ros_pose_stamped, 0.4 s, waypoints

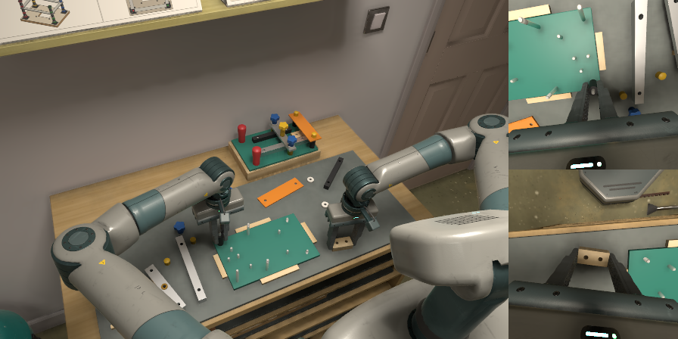R 446 -209 30, 0 0 -100, 22 97 0, 61. L 586 119 59, 0 0 -100, 0 100 0, 17. Base. Camera -33 321 1014, 62 -30 -72, -41 -91 3
right_pose: {position: {x: 0.4458, y: -0.2094, z: 0.0303}, orientation: {x: -0.112, y: -0.994, z: 0.000, w: 0.002}}
right_gripper: {position: 0.0613}
left_pose: {position: {x: 0.5860, y: 0.1190, z: 0.0589}, orientation: {x: 0.001, y: -1.000, z: 0.000, w: 0.002}}
left_gripper: {position: 0.0173}
base: {forward: 0.0000, left: 0.0000, turn_left: 0.000}

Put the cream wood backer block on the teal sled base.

right_pose: {position: {x: 0.4456, y: -0.2088, z: 0.0384}, orientation: {x: -0.108, y: -0.994, z: -0.001, w: 0.003}}
right_gripper: {position: 0.0552}
left_pose: {position: {x: 0.5867, y: 0.1185, z: 0.0510}, orientation: {x: 0.001, y: -1.000, z: 0.000, w: 0.001}}
left_gripper: {position: 0.0323}
base: {forward: -0.0003, left: 0.0008, turn_left: 0.000}
